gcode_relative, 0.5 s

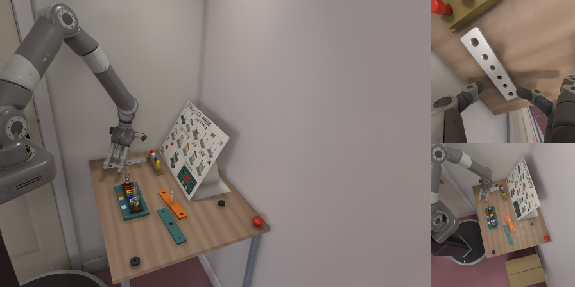R 528 71 828, -7 16 -98, -86 -50 -2, 65, tips 0 -52 175, 30 121 160, 0 36 163, -30 125 157. Base. Camera -228 -884 1543, 77 45 -46, 54 -84 9

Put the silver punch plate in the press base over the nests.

G91 G1 X10.6 Y-4.7 Z-3.4 A-4.6 B-2.9 C15.9 S50.9
M100 (thumb) 0.0 8.0 -10.2
M100 (ring) 0.0 -1.1 0.4
